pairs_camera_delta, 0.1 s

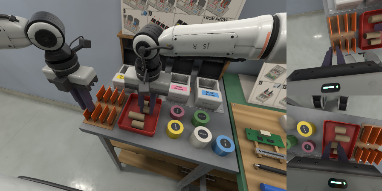R 13 51 488, 0 66 75, -96 -21 18, 24. L -197 39 467, 0 66 75, 96 20 -18, 16. Base. Head 12 49. Camera 426, 0 -66 -75

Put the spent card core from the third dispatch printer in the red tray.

R: position x=+1 y=+3 z=+4 rotation rx=+0.1 ry=+0.0 rz=+0.0 grip=-7 | L: position x=+0 y=+1 z=+1 rotation rx=+0.1 ry=+0.0 rz=+0.0 | base forward=+0 left=+0 turn_left=+0.0
